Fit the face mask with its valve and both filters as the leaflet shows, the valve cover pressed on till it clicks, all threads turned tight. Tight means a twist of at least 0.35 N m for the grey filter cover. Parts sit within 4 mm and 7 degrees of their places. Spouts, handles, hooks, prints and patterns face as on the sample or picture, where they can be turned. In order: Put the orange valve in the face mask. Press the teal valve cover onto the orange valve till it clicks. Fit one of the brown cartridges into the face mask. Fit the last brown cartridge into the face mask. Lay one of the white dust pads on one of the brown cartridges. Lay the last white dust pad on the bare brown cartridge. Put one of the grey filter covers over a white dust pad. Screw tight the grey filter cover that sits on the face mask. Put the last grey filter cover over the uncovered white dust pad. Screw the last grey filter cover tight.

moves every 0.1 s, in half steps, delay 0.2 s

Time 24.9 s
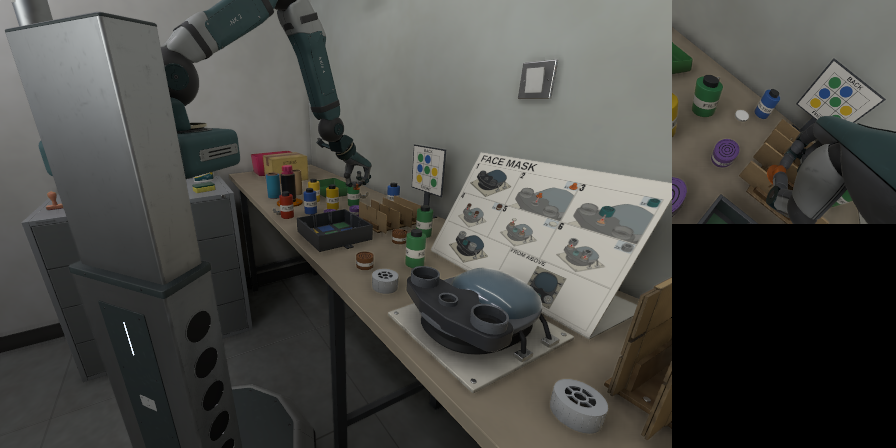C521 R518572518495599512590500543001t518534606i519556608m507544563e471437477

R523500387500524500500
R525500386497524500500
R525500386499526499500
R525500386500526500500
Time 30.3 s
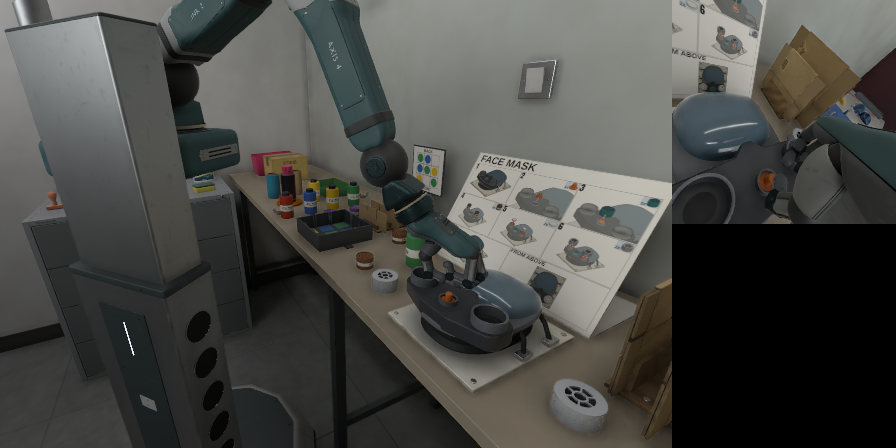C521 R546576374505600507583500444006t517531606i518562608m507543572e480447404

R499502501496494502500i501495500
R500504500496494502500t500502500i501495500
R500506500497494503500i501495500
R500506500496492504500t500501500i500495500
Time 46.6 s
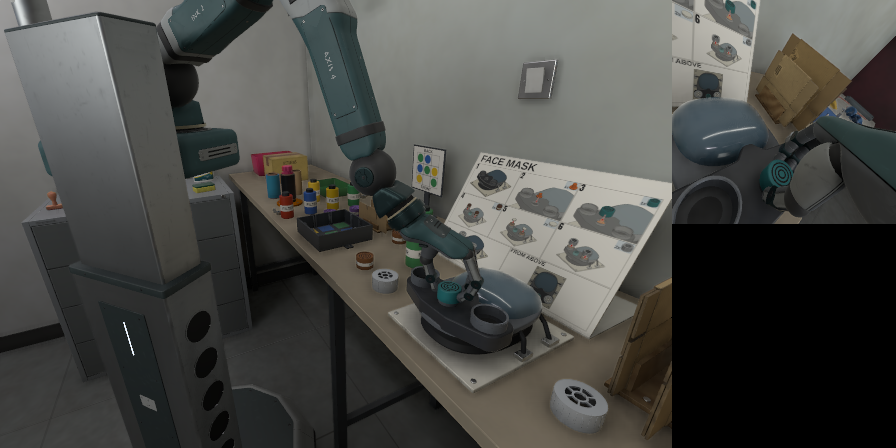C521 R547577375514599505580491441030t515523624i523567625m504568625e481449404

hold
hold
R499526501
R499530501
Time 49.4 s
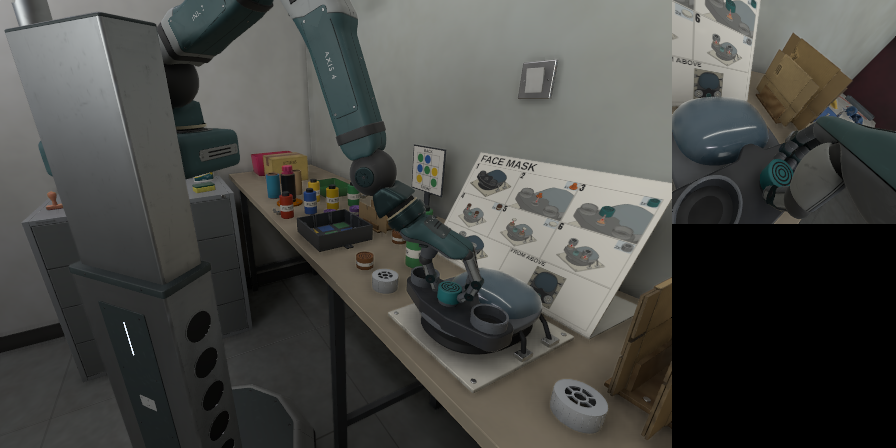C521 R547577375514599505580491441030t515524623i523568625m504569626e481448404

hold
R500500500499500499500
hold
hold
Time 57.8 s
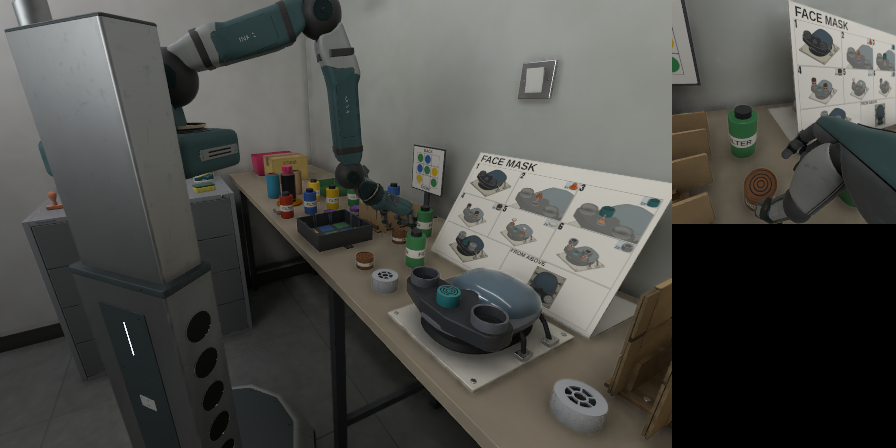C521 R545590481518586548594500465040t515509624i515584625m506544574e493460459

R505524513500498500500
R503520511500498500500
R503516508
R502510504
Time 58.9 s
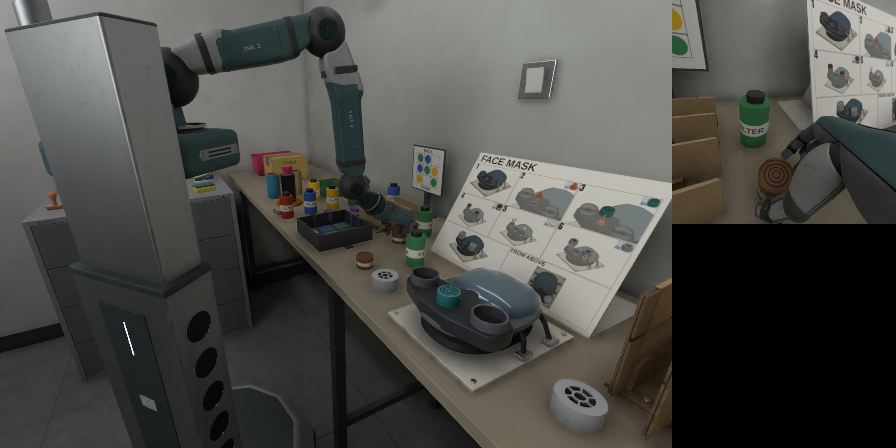C521 R546597484516586549595500468037t515511624i515582625m506544574e494467461

Rt500503500i500495500
Rt500503500i500495500
Rt500504500i500495500
Rt500504500i500495500
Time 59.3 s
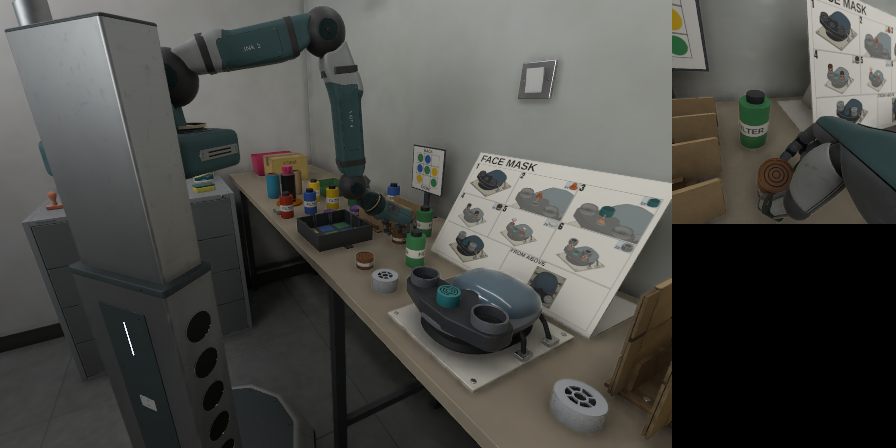C521 R546597484516586549595500468029t515516624i515575626m506544574e494467461

Rt500502500i500497500
Rt501506499i501494499m500500498
Rt501510499i501490498m500500497
Rm500500497
Rt501512499i501489498m500500497
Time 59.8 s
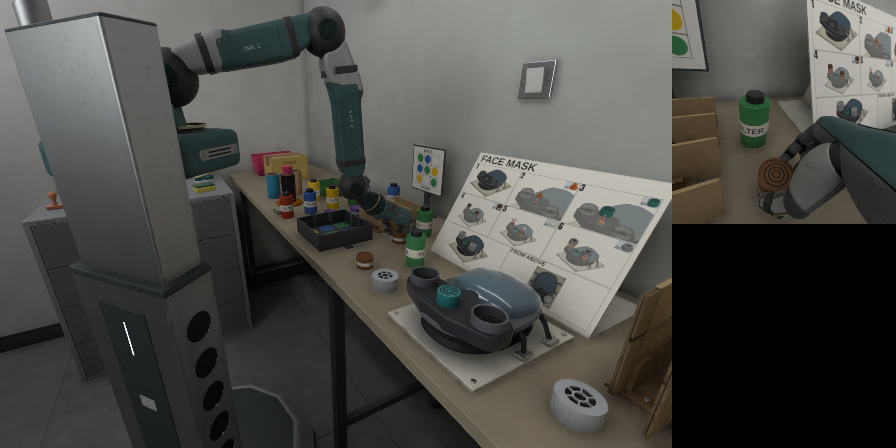C521 R546597484516586549595500468026t515517624i516573626m506544572e494467461

Rt501512498m500500497
Rm500500497
Rm500500497
hold
R500488500i501488498m500500497
R500468500
R501446490500502500500m500500497
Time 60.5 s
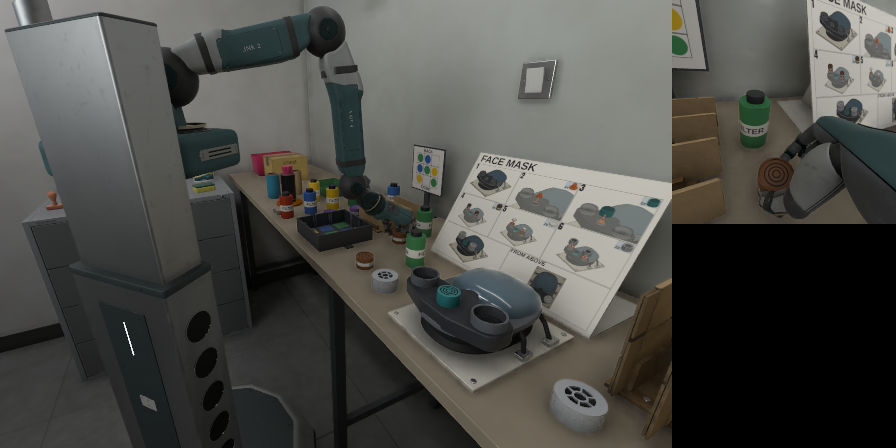C521 R546597484516586549595500468026t515518624i515573626m506544567e494466461

R501426476500504500500
R502414460500508500500
R501410449500510500500m500501499
R503422435500514500500
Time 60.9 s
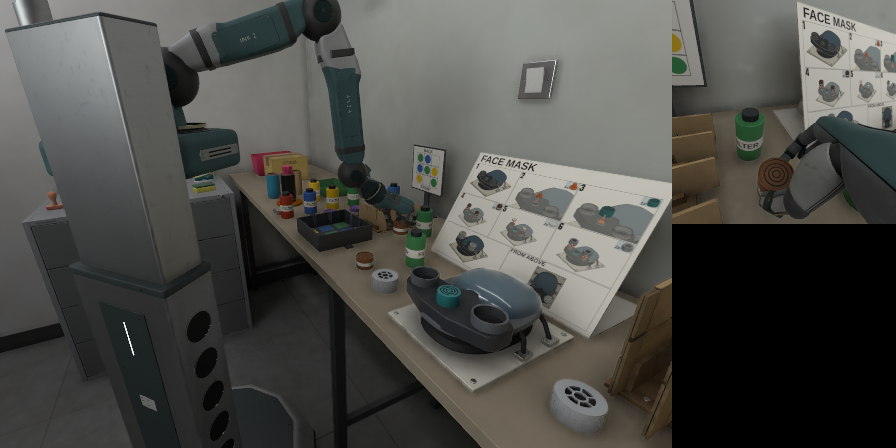C521 R546583481518586548594500465026t515518624i515573626m506544564e490452457

R506440418500518500500
R505458404500520500500
R506474396500522500500
R506486394499522501500
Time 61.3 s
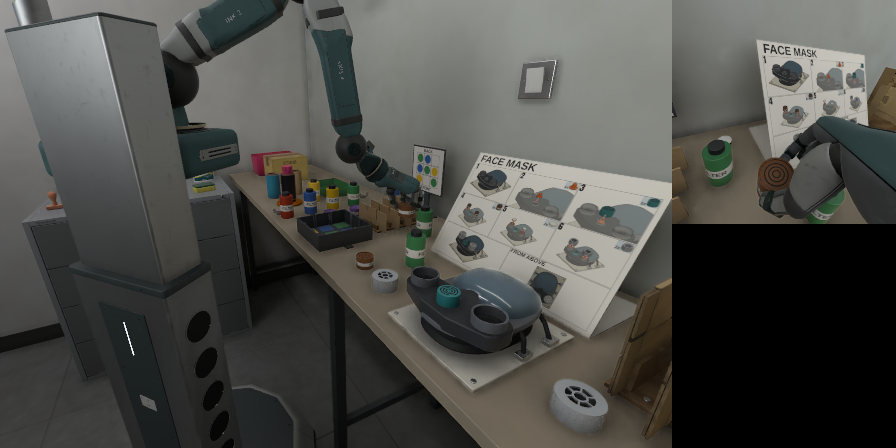C521 R547568465523586546589500455026t515518624i515573626m506545563e484439447

R506494391499524501500
R505498389500524500500
R505500389500524500500
R506500388500522500500
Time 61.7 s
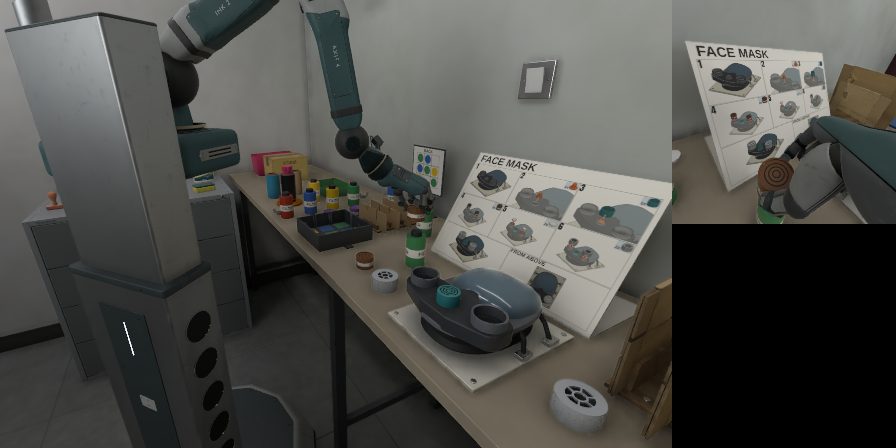C521 R549565442530586541580500440026t515518624i515573626m506545563e483438435

R506500388499522499500
R505500389499522499500
R505500389500522500500
R505500389499522501500
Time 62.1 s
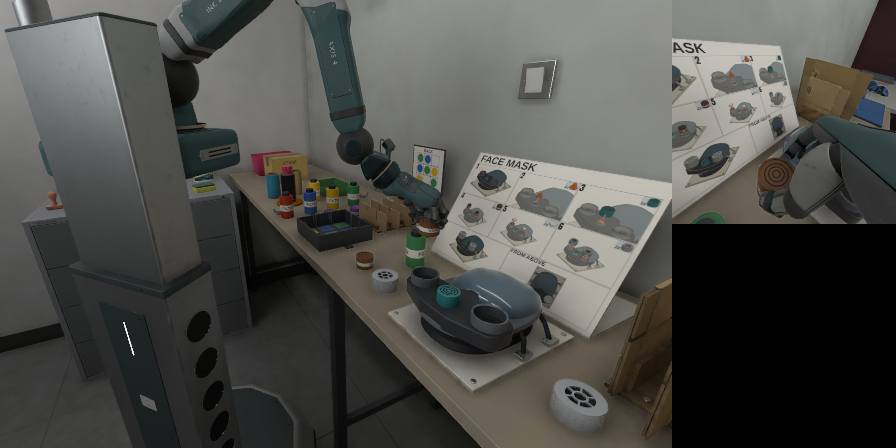C521 R551565419537586536569500428026t515518624i515573626m506545563e482439423

R503500388499520501500
R503498388500520500500
R505498389499520499500
R505500389499518499500
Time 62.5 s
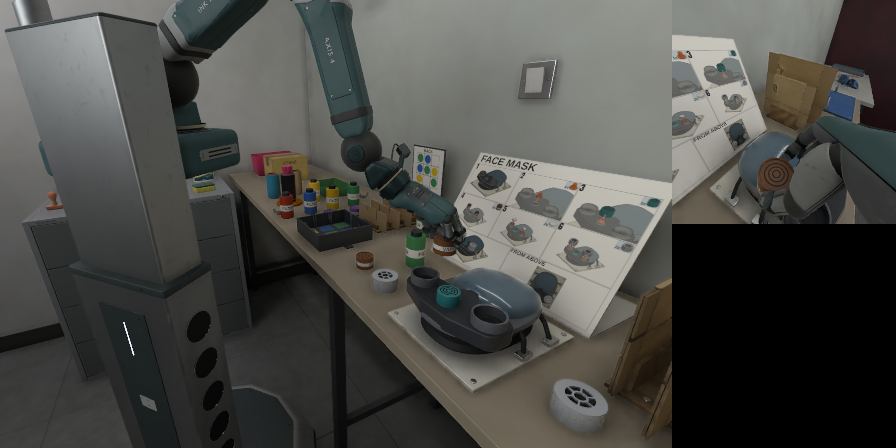C521 R552566396542586530557501418026t515518624i515573626m506545563e480441413

R503502391500518500500
R502502398500516500500
R503504407499514499500
R502506425499510499500
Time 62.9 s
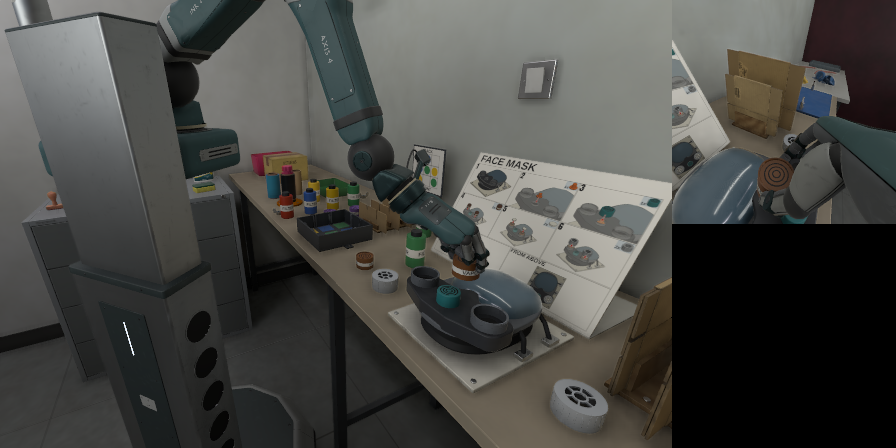C521 R554566373546586524545501411026t515518624i515573626m506545563e478445403

R500510448500508500500t500511498
R499508469
hold
hold
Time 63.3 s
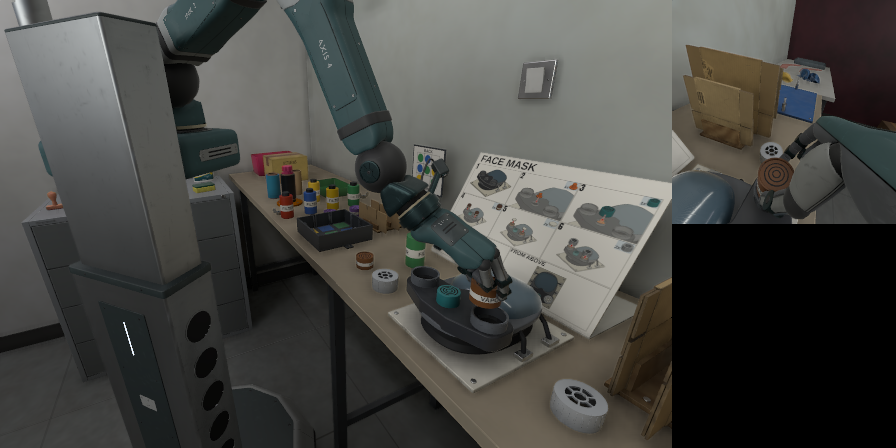C521 R555568359547586520538500408026t515518624i515573626m506545563e478449398

hold
R500500500500500500500
hold
R506510503
R511522505500498500500
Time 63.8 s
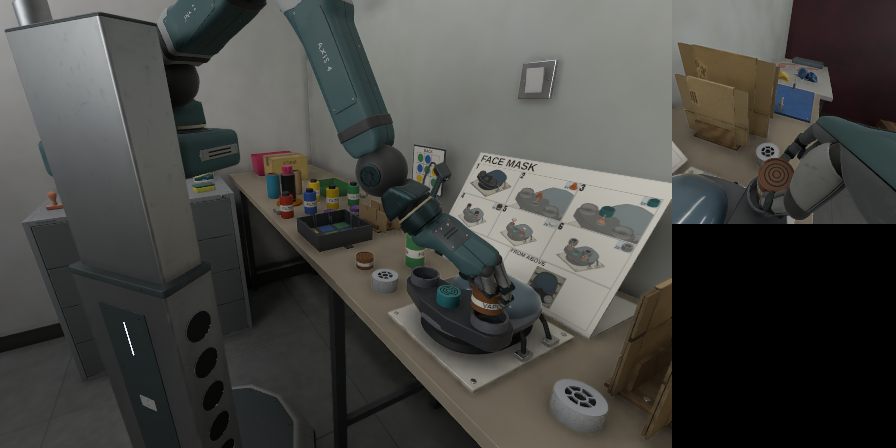C521 R555568358547586520538500408026t515518624i515573626m506545563e478449398

R511526505
R506522503
R501518501
R500518500
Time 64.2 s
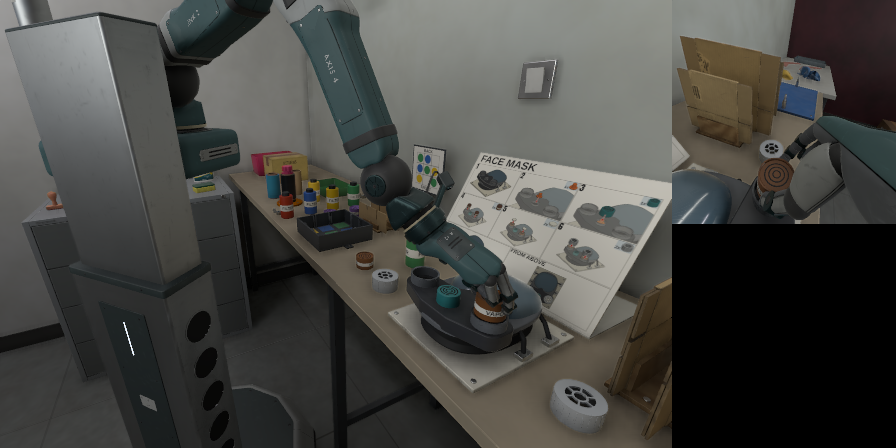C521 R557573359547586520539500408026t515517624i515572626m506545563e480453397

R500518497
R499514499
R499506501
hold
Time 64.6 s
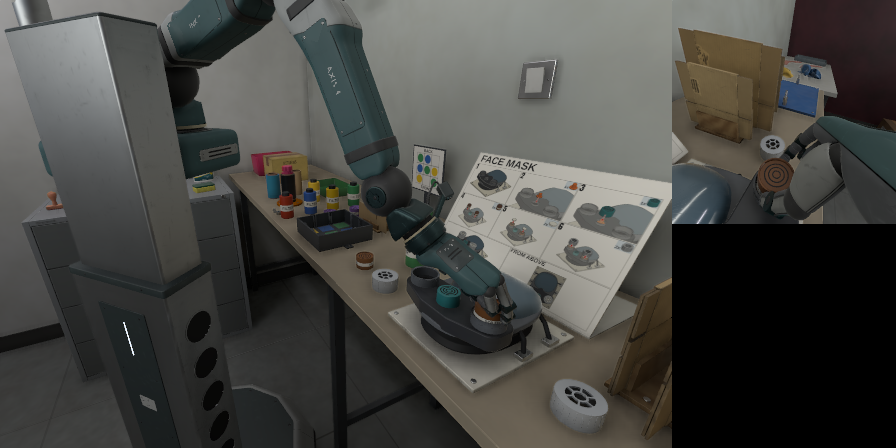C521 R557576359547586520539500408026t515517624i515572626m506545563e481456396

R500502500
hold
Rt501509499i501492498
R500500500t500503500i500497500
R500498500t500499500i500501500
R500496500t500497500i500503500
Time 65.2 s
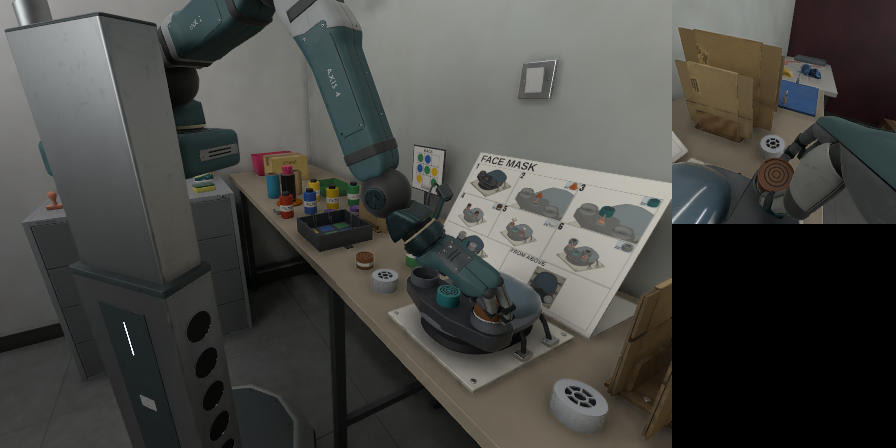C521 R556576359547586520539500408027t515517624i515573626m506545563e481456396

R500494500t500495500i500505500
R500480500t500492500i500510500m500499505
R497468506t500496500i500507500m500498507
R483470527500496500500t500499500m500499508
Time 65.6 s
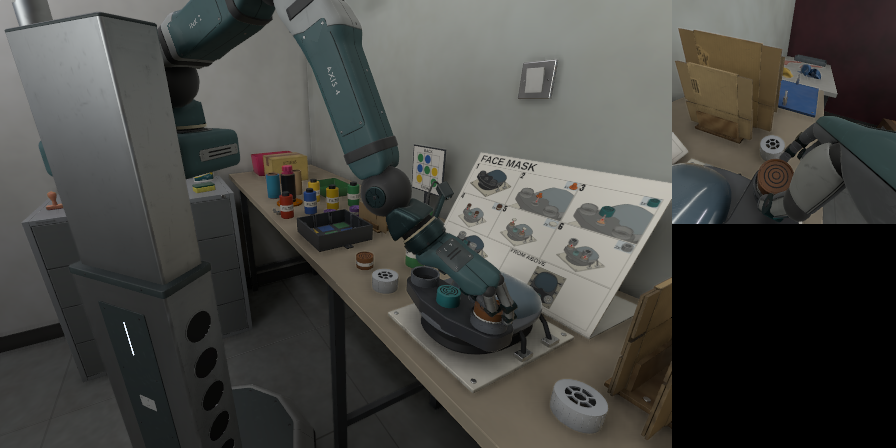C521 R556574359547586520539500408035t515512624i515579626m506544564e481454397

R468480555499494501500m500500506
R456490576499490501500i500499500m500501504
R449498589499490501500
R447502595500488500500
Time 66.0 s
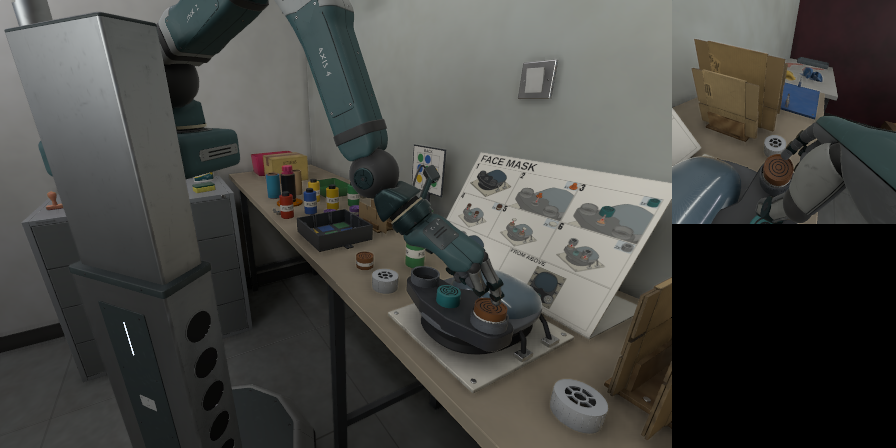C521 R550570369546586522543500410038t515511624i515583626m506543573e478446401

R447502595501488501500m500500501
R448500597500486503500
R448500597499484501500
R448502597500484500500
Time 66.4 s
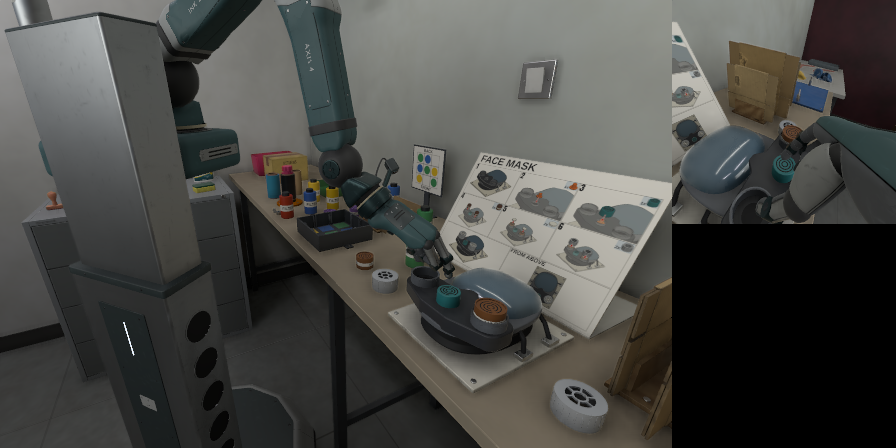C521 R538570389543587525551500414037t515511624i515582626m506544574e478441408

R449502598501484501500
R452500598501482501500
R454502599500480503500
R455504601499478501500
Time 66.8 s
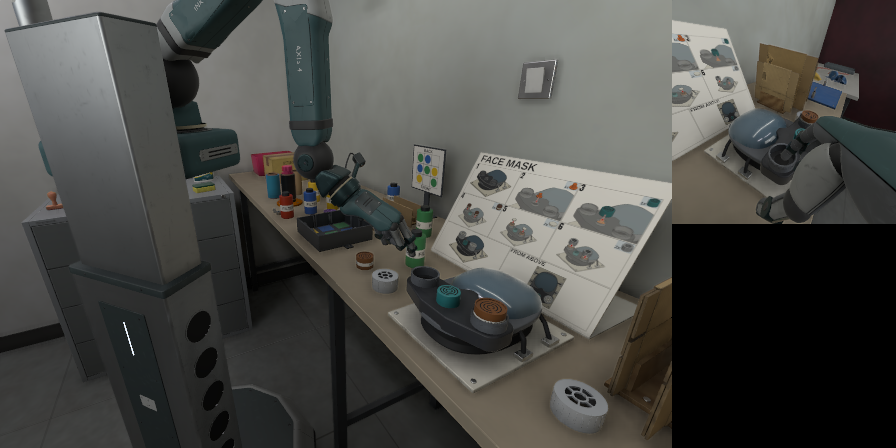C521 R526570409539587530561499421037t515511624i515582626m506544574e480438416

R458508600500476500500
R455518595500476500500
R455532584501478501500
R470552565501484501500
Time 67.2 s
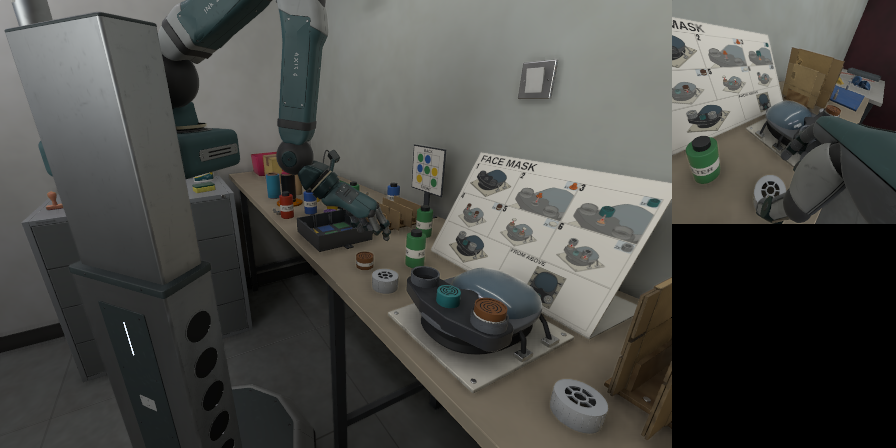C521 R516572430533588535574499432037t515511624i515582626m506544574e484440427

R490564546501488501500
R502556530500492500500
R506536520500494500500
R505516510
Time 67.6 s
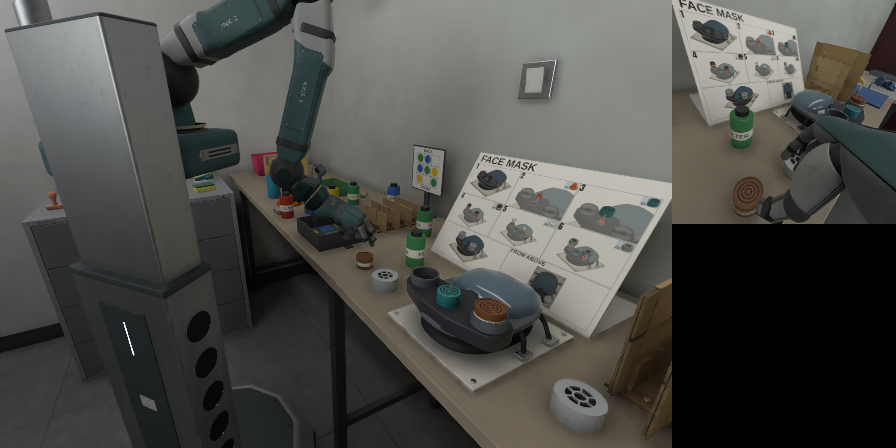C521 R512584440529588538580500440037t515511624i515582626m506544574e492453433

hold
hold
hold
R506518508501498499500t501498500i500503500
R512534517501496499500
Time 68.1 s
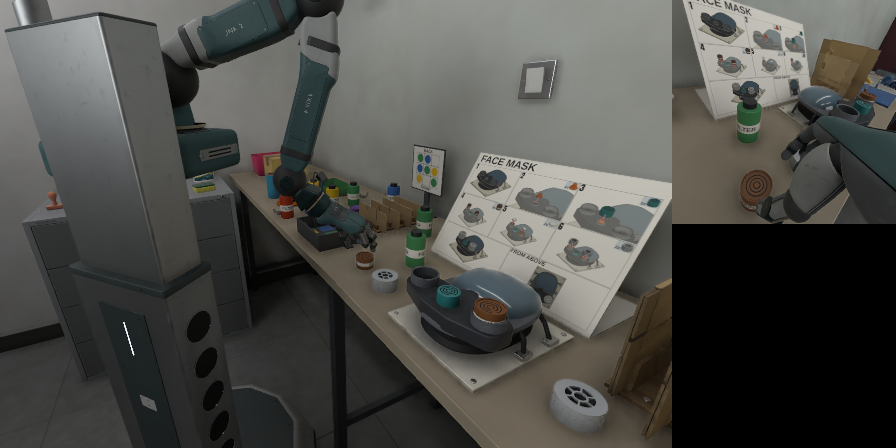C521 R513586441528588539581500441037t515511624i515582626m506544574e493455434

R513538518500496500500t500498500
R513534515500496500500
R509530514500496500500
R506524511
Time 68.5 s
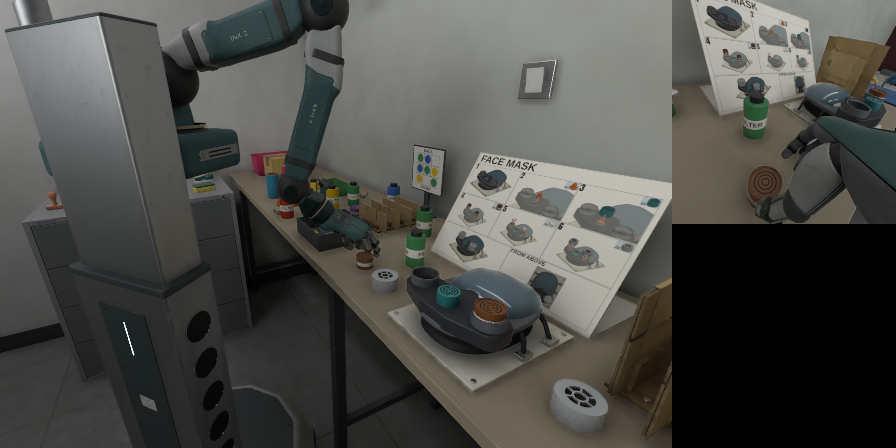C521 R515592444528587540582500443040t515509624i515585626m506544574e496463437

R503514506
R501504501500500500500
hold
hold
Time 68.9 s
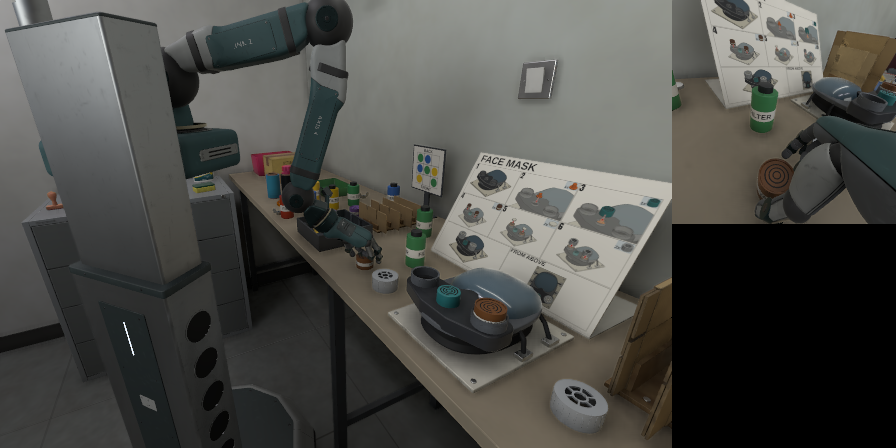C521 R516597446527587541583500444041t515509624i515585626m506544574e497467438

Rt500505500i500496500
hold
Rt500505500i500496500
Rt500504500i500496500
Rt500503500i500495500
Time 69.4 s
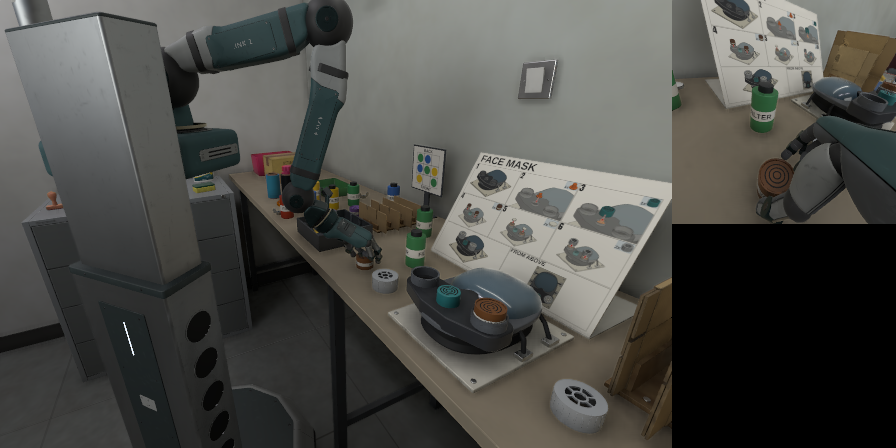C521 R516597446527587541583500445035t515513624i515581626m506544574e497466438

Rt500503500i500495500
Rt500504500i500494500
Rt500504500i500494500
Rt501500500i500498500
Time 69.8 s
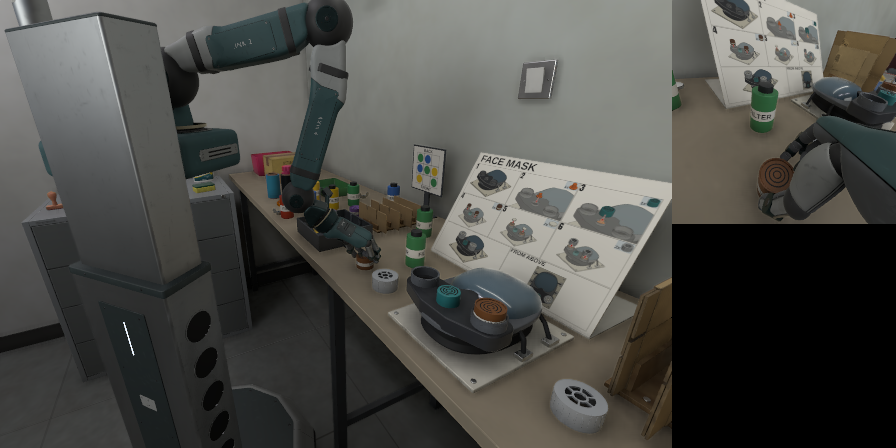C521 R516597446527587541583500445029t515516624i515576626m506544574e497466438

Rt500504500i500495499m500500499
Rt501509499i501491498m500500497
Rt501512498i501490498
Rm500500497
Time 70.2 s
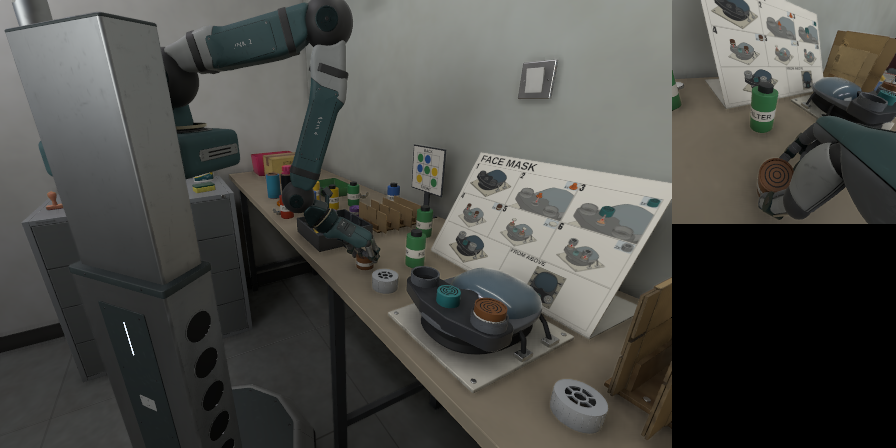C521 R516597446527587541583500445027t515516625i515573626m506544574e497466438

Rt500512498i501489498m500500497
Rm500500497
Rm500500497
hold
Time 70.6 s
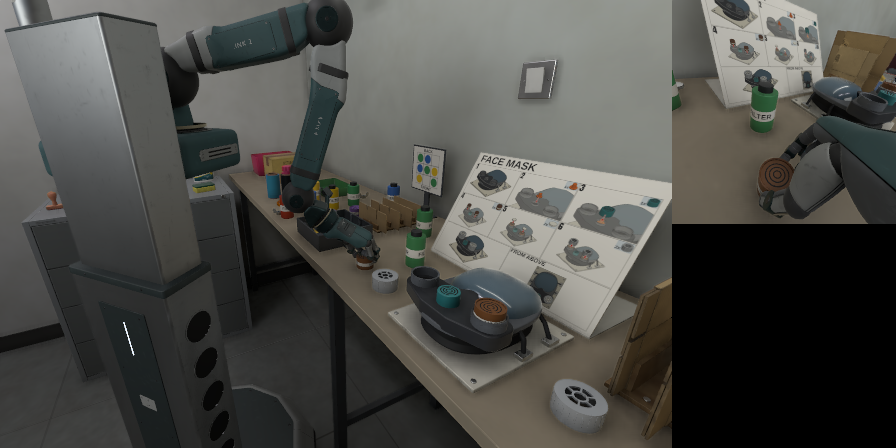C521 R516597446527587541583500445026t515518624i515573625m506544569e497467438

R500496500m500500497
R500482500
R501464499m500500497
R505442489500504500500
R509426476500506500500
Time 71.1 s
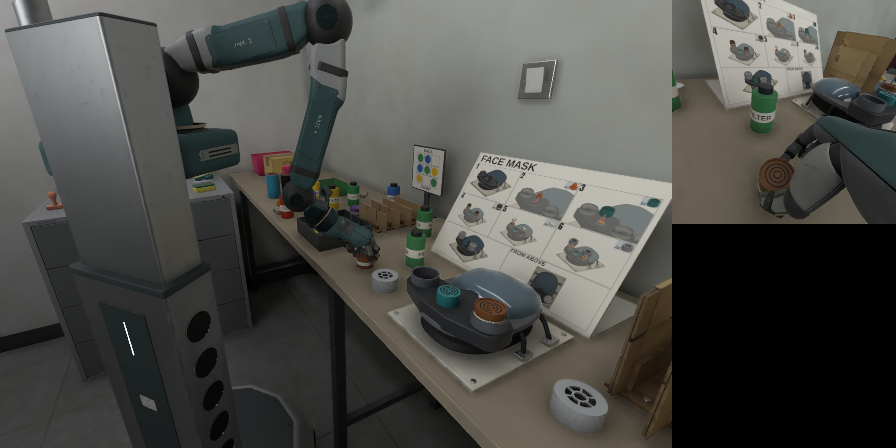C521 R517594446527587541583500444026t515518624i515573625m506544565e496462438

R513418466500510500500m500501499
R516416457500512500500
R521426443500514500500
R527442430500518500500
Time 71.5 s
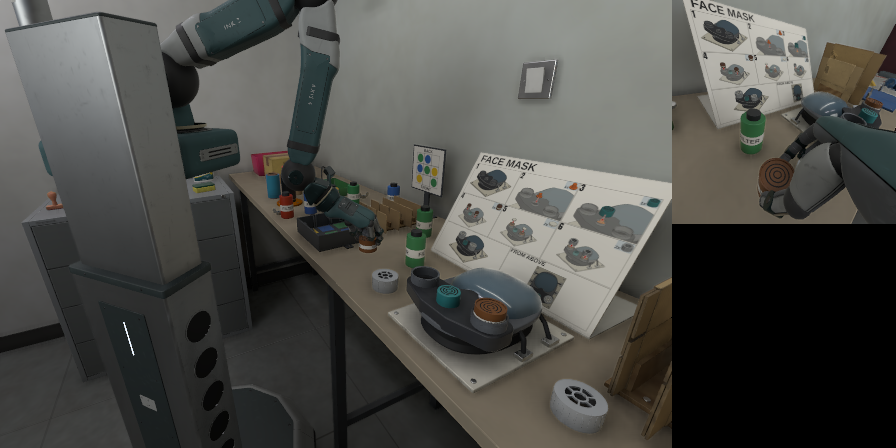C521 R519578440529587539580500440026t515518624i515573625m506544563e487444433

R533460418500520500500
R535474413499520501500
R535486407499520501500
R534494405500520500500
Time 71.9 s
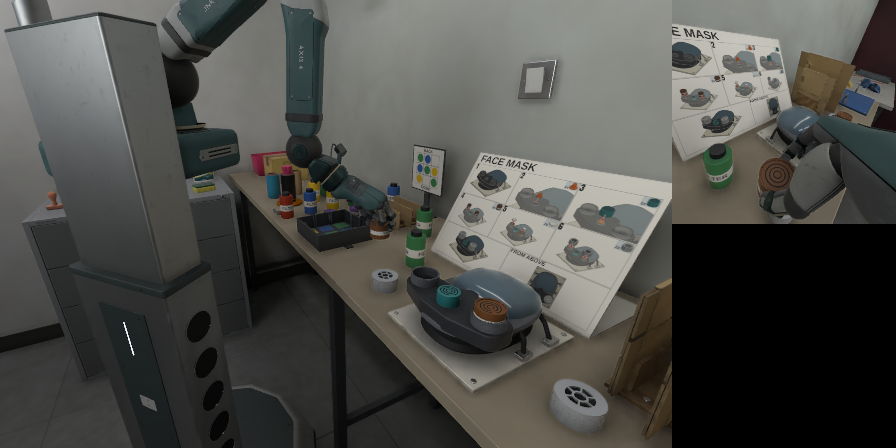C521 R525567425534587535571500430026t515518624i515573625m506545563e479434424

R535498407499518499500
R532502410499516499500
R528504417500514500500
R524506427500512500500
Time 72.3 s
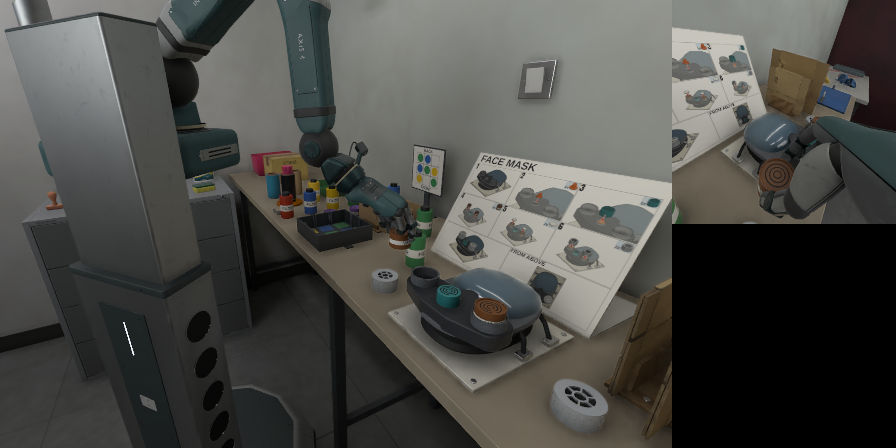C521 R533566405539587530561500421026t515518624i515573625m506545563e477435415

R517508447500508500500
R509508467500506500500
R504504484
R500502494
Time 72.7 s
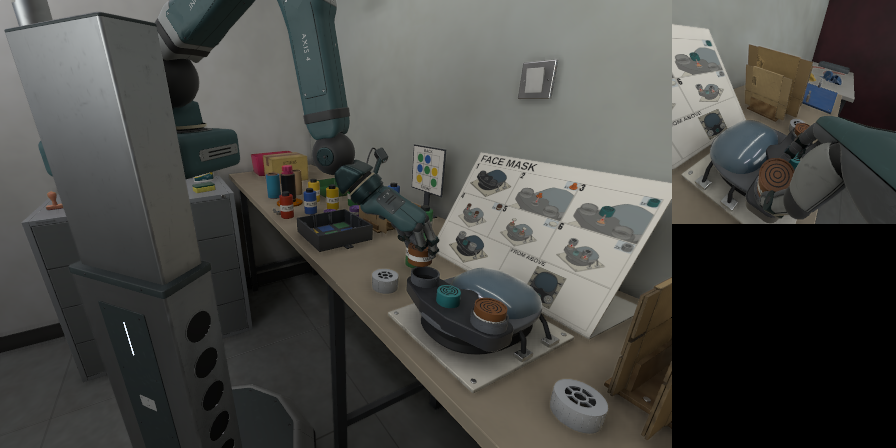C521 R538567392541587527554500416026t515518624i515573625m506545563e477438410

hold
R499500499
hold
hold
R506512505500498500500
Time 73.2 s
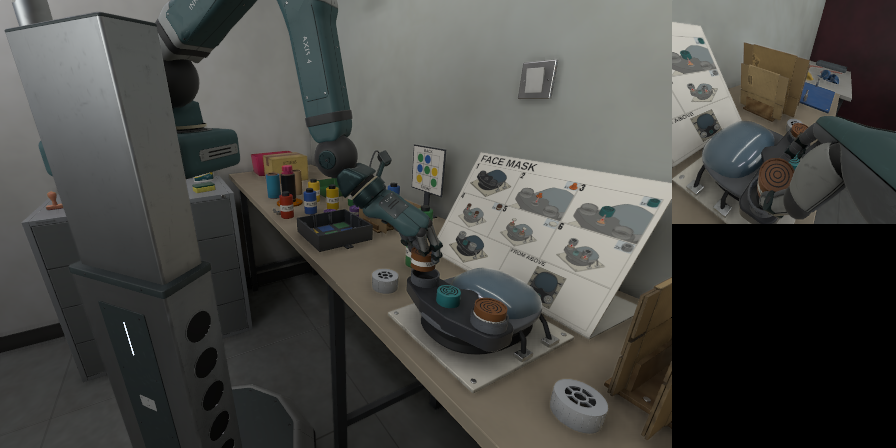C521 R539568391541587526553500415026t515518624i515573625m506545563e477438410

R512522508
R509524505500498500500
R503522503
R500520500
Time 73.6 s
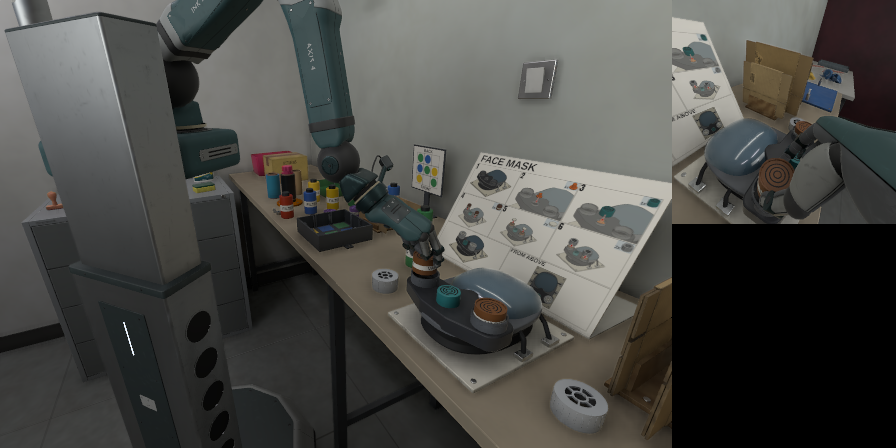C521 R540571392540588527554500416026t515518624i515573625m506545563e480442410

R500518500
R497520500
R496520499
hold
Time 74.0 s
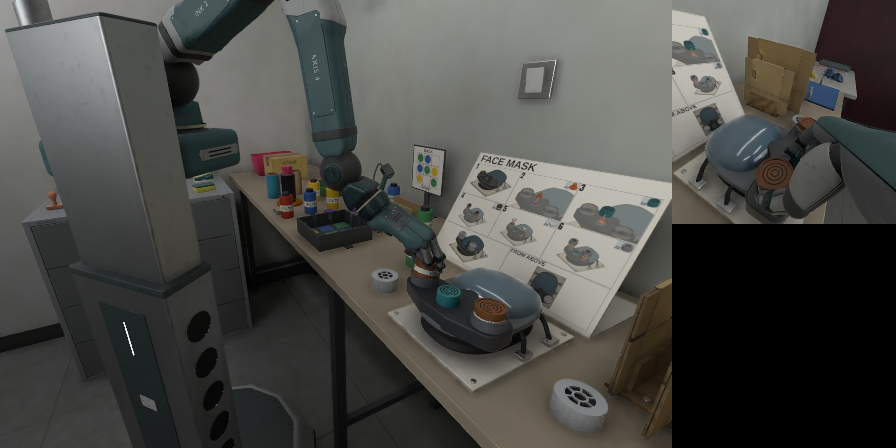C521 R540575392540588527555500416026t516518624i515573625m506545563e482445409

hold
R500500500t499508499i501492499
Rt500503500i500497500
R500498500t500499500i500501500
R500494500t500497500i500503500
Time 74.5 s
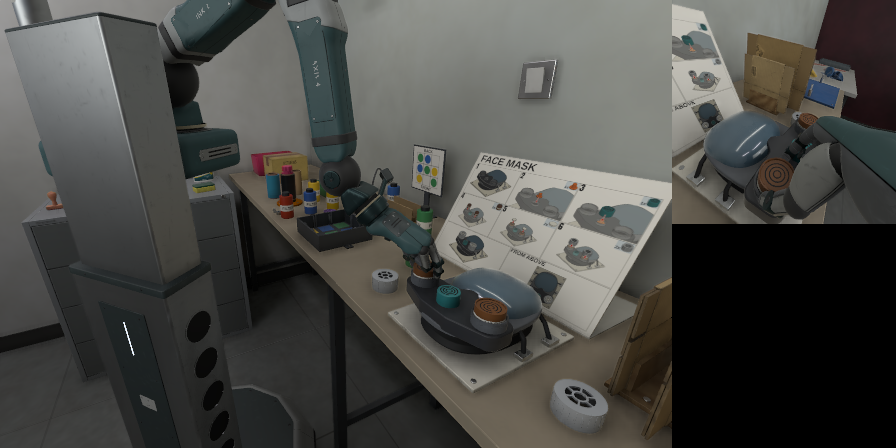C521 R540576392541587527554500416027t515517624i515573625m506545563e482446409

R500482500t500495500i500505500
R499466499t500493500i500508500m500499505
R494452497t500496500i500506500m500498507
R491444495500502500500t500499500m500499507
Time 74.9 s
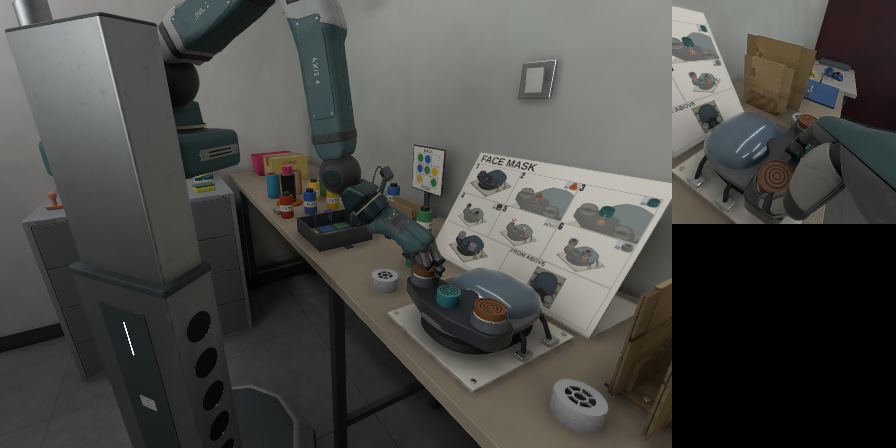C521 R540574392540588527554500416033t515513624i515578626m506545563e480443409

R490454493500502500500m500500506
R491468495
R494482497
Rm500500501
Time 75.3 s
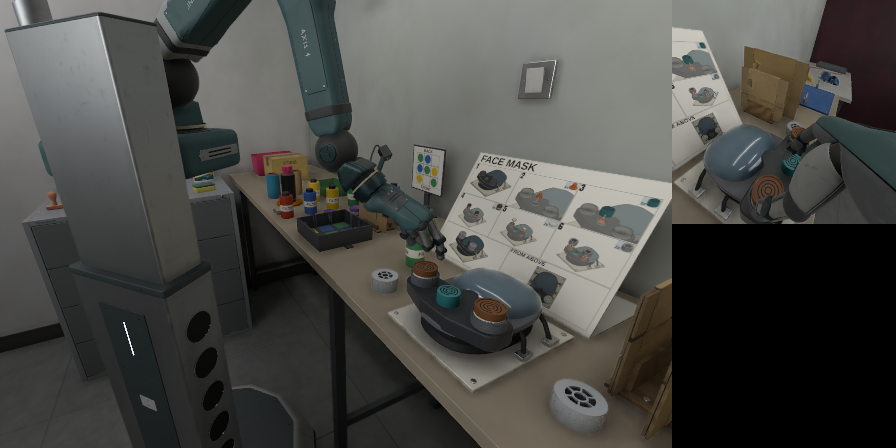C521 R538563391541588526554500416037t515511624i515582626m506543572e474434411

Rm500500501
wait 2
Rt500498500i500503500
Rt500491501i500511501
Rt500483500i500518499
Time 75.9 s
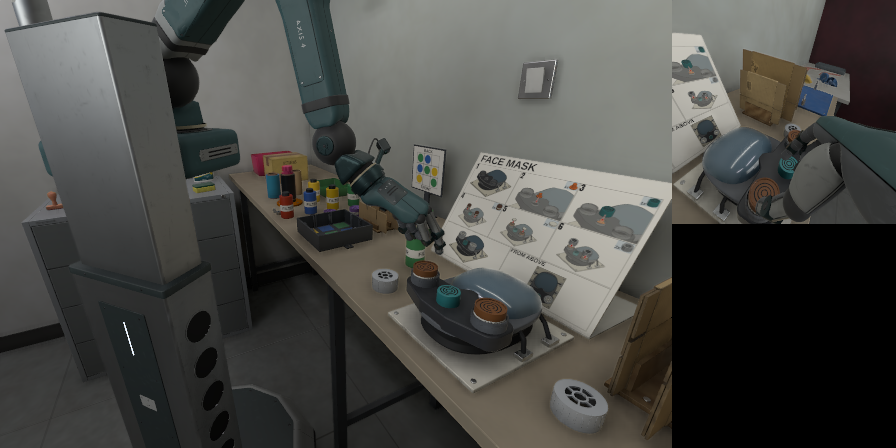C521 R538562390541588526553500415037t515511624i515583626m506543574e474434411

Rt500480499i500518498
Rt500486498i500512498
hold
hold
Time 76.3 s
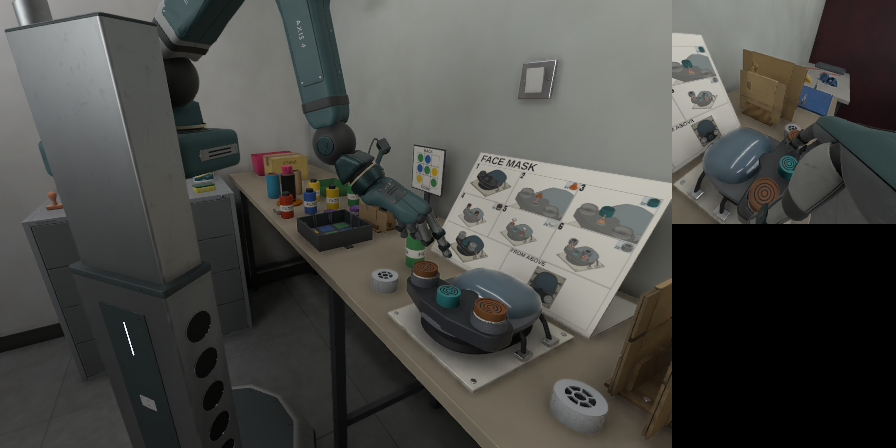C521 R538562390541588526553500415068t515491624i515604624m506543574e474434411

hold
R501502517499494501500t500505501i500493501
R501502540494486503500t500511501i500487501
R501502564492478503500t500514500
R501504581490472505500t500512497i500494498
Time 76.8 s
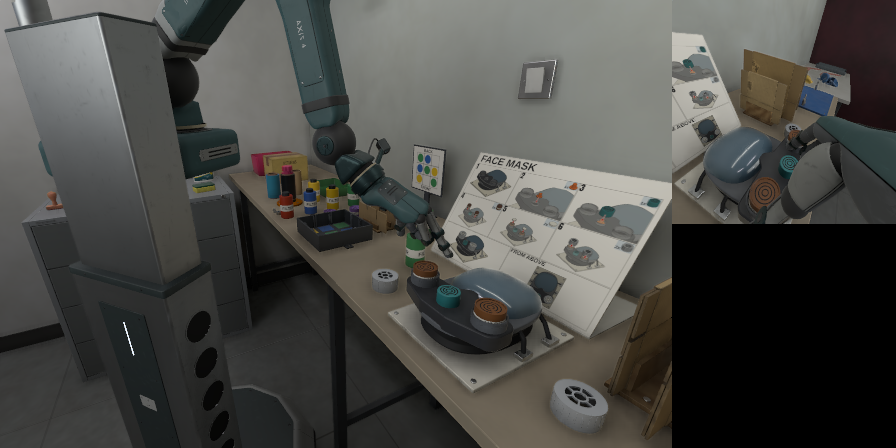C521 R538562393539588526556500417065t515491624i515598626m506543574e474433413

R503506590489468506500t500511492i500492489
R502506595487466505500t501513484i501488482
R503504596487466505500t501509494i500495497
R502504598487464505500t499499498i500501497
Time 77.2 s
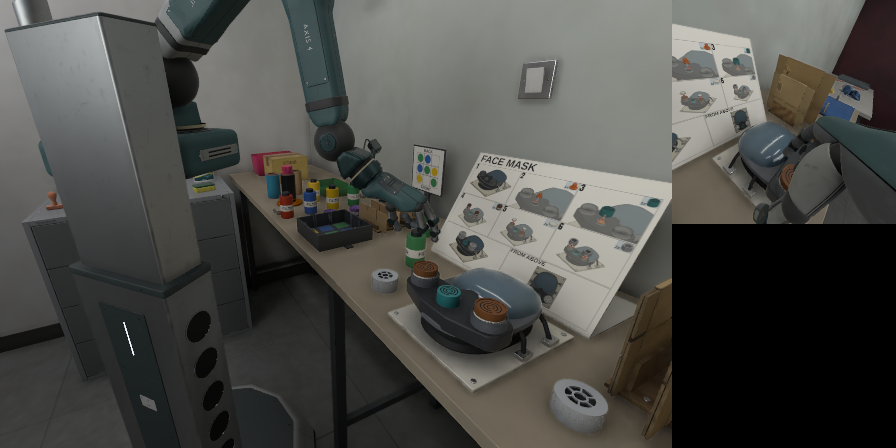C521 R538563410530592526572496431040t516508619i515583620m506543574e477433421

R502506598489464503500t499500496i500500496
R502506595487466502500t499501497i500498496m500500499
R502506595487466502500t500501496i500498494m500501500
R500506596487464502500t500500501i500499500
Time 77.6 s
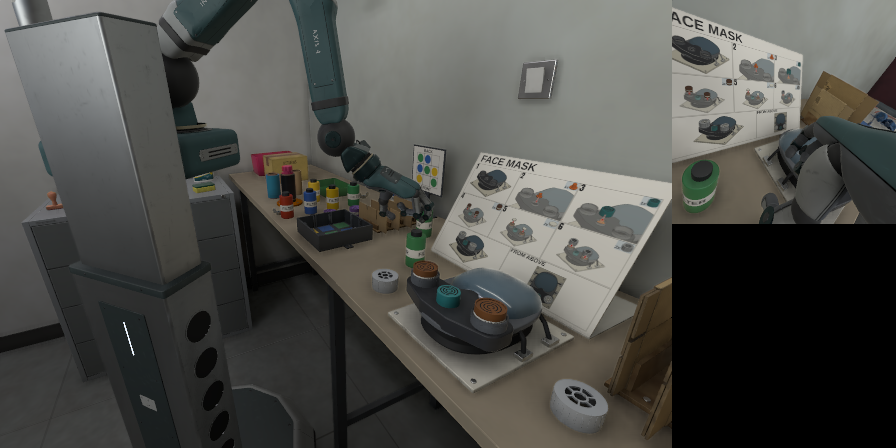C521 R538565430521595524588492453033t516514611i516580611m506543574e479433432

R500506596487466502500t500502500i500497499m500500499
R502504595489466500500t500499501i500500499m500499500
R502504595489466500500t500502499i500498498m500500499
R499506595487464499500t500504499i500496498m500500497
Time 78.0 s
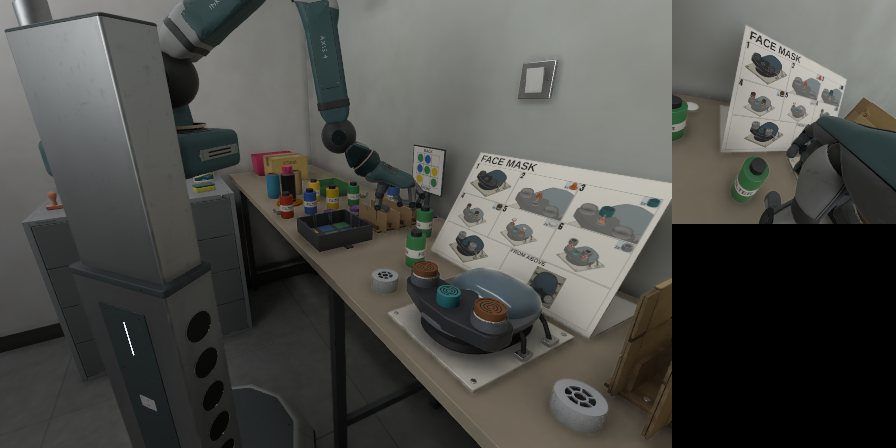C521 R538566449514597519597490479031t515515611i516577610m506544573e480433442

R498506596487464499500t500501497i500501499m500500501
R498506596487466499500
R499506598489466498500
R499504598489466498500
